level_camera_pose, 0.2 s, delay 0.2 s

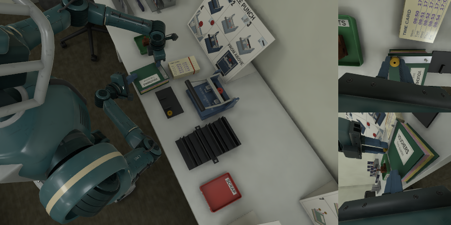R -116 889 542, 54 37 76, 15 84 -52, 0. L -9 884 624, 0 100 0, 26 0 -96, 24. Base. Camera 1745, 5 93 38, 100 -5 0
R471722385554537576515584448000 L498721406500600500526500404024 B500500500

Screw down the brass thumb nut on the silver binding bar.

R471723385554539575515583447000 L498721406500600500521500402018
